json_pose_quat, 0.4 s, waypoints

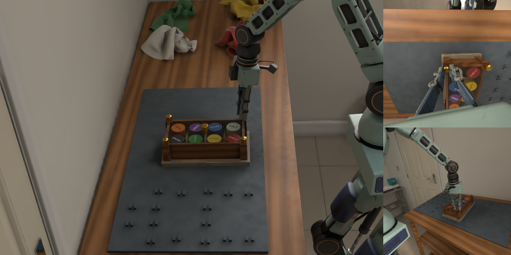R 402 -237 122, 10 2 -100, -16 99 0, 17. Base. Camera 548 1333 1261, 1 -80 -60, -100 4 -7
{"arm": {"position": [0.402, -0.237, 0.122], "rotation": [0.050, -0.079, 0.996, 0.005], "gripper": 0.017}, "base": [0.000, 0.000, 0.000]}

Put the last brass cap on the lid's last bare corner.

{"arm": {"position": [0.402, -0.237, 0.118], "gripper": 0.032}}
